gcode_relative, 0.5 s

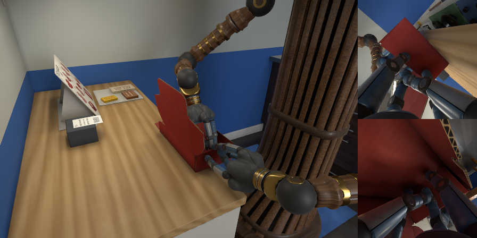R 542 49 890, -1 54 -84, -1 84 54, 0, tips 0 26 161, 32 5 189, -1 28 187, -32 3 190. L 551 141 921, 1 -96 -29, 0 29 -96, 0, tips 0 -27 160, 30 -5 189, -1 -35 190, -32 -4 189. Base. Camera 951 608 1382, -41 -79 -46, -89 46 1

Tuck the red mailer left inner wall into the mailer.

T1 G91 G1 X0.1 Y17.8 Z4.6 A0.2 B0.1 C0.0 S0.0
T1 M100 (thumb) 0.0 -0.3 -1.2
T1 M100 (middle) -0.1 -1.2 -1.2
T2 G91 G1 X0.1 Y-4.1 Z-0.2
T2 M100 (index) 1.7 -0.5 0.4
